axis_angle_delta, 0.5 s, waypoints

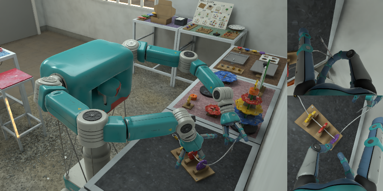R 614 -57 131, 22 41 -89, 88 -48 0, 23, tips 0 -18 123, 96 0 108, 0 18 123, -96 0 109. L 721 117 114, 56 -51 -65, 68 74 1, 0, tips 0 3 112, 83 0 119, 0 -5 113, -75 0 122. Base. Camera 796 -757 817, -45 72 -53, 84 55 3

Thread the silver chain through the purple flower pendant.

right position: 0.0 0.0 0.0; gripper: 12.6; thumb: 0.0 -5.5 0.0; index: 0.0 0.0 0.0; middle: 0.0 5.4 0.0; ring: 0.0 0.0 0.0
left position: 0.0 0.0 0.0; thumb: 0.0 -0.8 -0.7; index: 0.1 0.0 -0.1; middle: 0.0 1.2 -0.9; ring: 0.0 0.0 0.0
base: 0.0 0.0 0.0
